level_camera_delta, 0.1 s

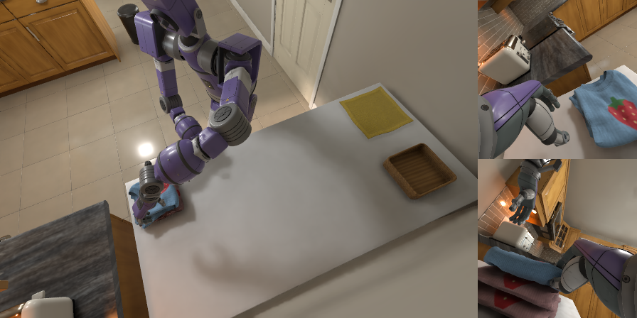R -425 952 429, -57 55 -61, -54 -81 -22, 6, tips 16 37 124, 21 59 126, 4 57 125, -13 55 122. L -389 831 244, 13 99 7, 84 -14 53, 52, tips 15 -14 124, 21 -80 125, 4 -80 125, -13 -81 121. Base. Camera 1833, -8 88 47, 100 9 0

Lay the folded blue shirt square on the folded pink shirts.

R498497499500500500506t498494501i501501499m501506500r500506500 L500500500500500500501t500500500i500500500m500500500r500500500
